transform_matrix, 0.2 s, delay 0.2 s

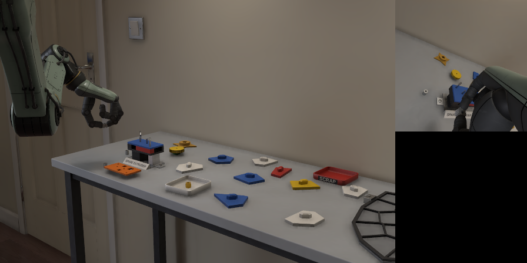R 554 358 116, 7 -4 -100, 87 -50 8, 3, tips 22 39 128, 25 69 130, 8 53 76, -13 52 68. Camera -401 -961 499, 70 68 -24, 69 -72 -1
matrix: 0.496 0.865 0.067 0.554 0.868 -0.495 -0.038 0.358 0.001 0.077 -0.997 0.116; gripper: 0.003; thumb: 0.022 0.039 0.128; index: 0.025 0.069 0.130; middle: 0.008 0.053 0.076; ring: -0.013 0.052 0.068

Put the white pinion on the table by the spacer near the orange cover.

matrix: 0.496 0.866 0.060 0.535 0.868 -0.495 -0.037 0.372 -0.003 0.070 -0.998 0.029; gripper: 0.000; thumb: 0.023 0.043 0.127; index: 0.025 0.066 0.129
